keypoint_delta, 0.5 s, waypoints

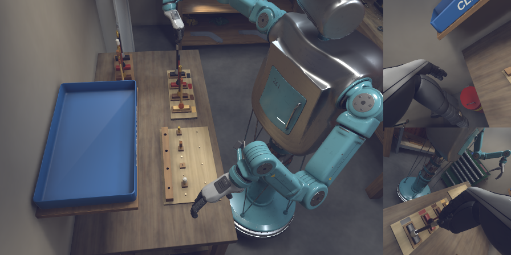R -35 855 1262, -2 100 1, 48 2 -88, 0, tips 14 39 124, 23 51 125, 6 57 125. L 92 812 380, 0 100 0, 91 0 43, 96, tips 15 12 123, 21 -106 124, 4 -106 125. Base. Camera 1104, 3 77 63, 100 -4 0

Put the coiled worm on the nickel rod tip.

R500509500498501504502501496t502510497i500496499m500494497 L500500500 B500500500
